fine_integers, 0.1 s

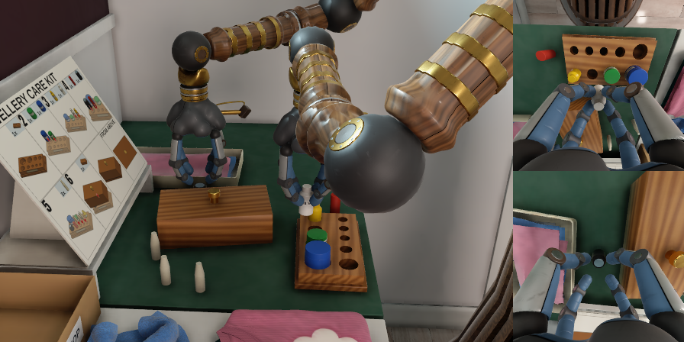R 686 -209 78, 0 0 -100, 61 80 0, 47, tips 0 -33 179, 33 0 179, 0 33 179, -33 0 178. L 446 -23 126, 0 1 -100, -71 71 0, 22, tips 0 22 178, 21 0 179, 0 -21 179, -21 1 179. Base. Camera 491 952 652, 5 -90 -44, -100 -5 -1
68588,-20908,7782,-10023,-29729,-10,4696,0,-3339,17863,3346,5,17866,29,3317,17898,-3317,-6,17839,44580,-2331,12624,-12038,28994,83,2240,0,2150,17849,2092,49,17915,7,-2050,17875,-2111,59,17852,0,0,0

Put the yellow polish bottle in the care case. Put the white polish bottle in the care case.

68586,-20907,7806,-10033,-29761,-15,4670,0,-3361,17864,3358,5,17862,29,3350,17896,-3329,-6,17835,43156,-3526,11740,-12037,29027,61,749,0,1257,17406,729,44,17178,2,-791,17215,-912,139,17250,-8,-2,4
